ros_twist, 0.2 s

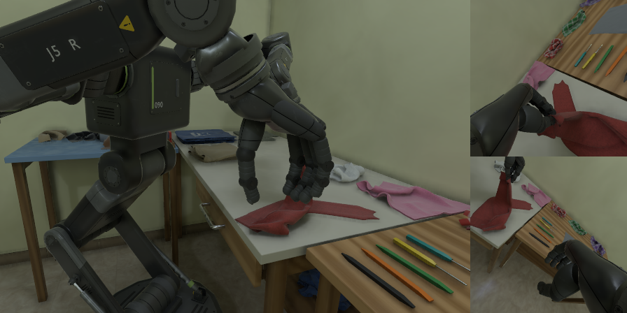R 488 -357 1013, 0 0 -100, 70 71 0, 40, tips 15 20 124, 21 74 125, 4 74 126, -13 75 122, -28 77 109. L 488 54 962, 0 -1 -100, -93 -36 0, 0, tips 12 -39 125, 21 -52 126, 5 -53 126, -13 -47 122, -28 -49 110. Base. Camera 553 -667 1139, -34 90 -26, 93 36 4

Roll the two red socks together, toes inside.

right_twist: {linear: {x: 0.000, y: 0.000, z: 0.000}, angular: {x: 0.00, y: 0.00, z: 0.00}}
right_gripper: {position: 0.040}
right_thumb: {thumb_x: 0.000, thumb_y: 0.000, thumb_z: 0.000}
right_index: {index_x: 0.000, index_y: 0.000, index_z: 0.000}
right_middle: {middle_x: 0.000, middle_y: 0.000, middle_z: 0.000}
right_ring: {ring_x: 0.000, ring_y: 0.000, ring_z: 0.000}
right_little: {little_x: 0.000, little_y: 0.000, little_z: 0.000}
left_twist: {linear: {x: 0.041, y: 0.027, z: -0.046}, angular: {x: 0.01, y: 0.01, z: -0.14}}
left_gripper: {position: 0.000}
left_thumb: {thumb_x: 0.000, thumb_y: 0.000, thumb_z: 0.000}
left_index: {index_x: 0.000, index_y: 0.000, index_z: 0.000}
left_middle: {middle_x: 0.000, middle_y: 0.000, middle_z: 0.000}
left_ring: {ring_x: 0.000, ring_y: 0.000, ring_z: 0.000}
left_little: {little_x: 0.000, little_y: 0.000, little_z: 0.000}
cmd_vel: {linear: {x: 0.000, y: 0.000}, angular: {z: 0.00}}
